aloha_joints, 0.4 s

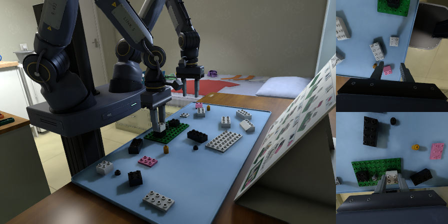R joints -29 45 -6 113 -27 34 47, 387 -49 56, 0 0 -100, 1 -100 0, 30. L joints 9 25 9 124 -40 39 -54, 367 223 88, 0 0 -100, -100 -6 0, 46. Torso joints 473. Base. Camera 801 -587 346, -53 77 -34, 83 55 -7
[0.163, 0.431, 0.163, 2.158, -0.701, 0.677, -0.948, 0.41, -0.502, 0.779, -0.102, 1.973, -0.463, 0.589, 0.824, 0.28, 0.473, 0.000, 0.000, 0.000]

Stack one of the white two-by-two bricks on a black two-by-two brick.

[0.163, 0.431, 0.163, 2.158, -0.701, 0.677, -0.948, 0.41, -0.506, 0.783, -0.103, 1.974, -0.464, 0.583, 0.828, 0.00, 0.473, 0.000, 0.000, 0.000]
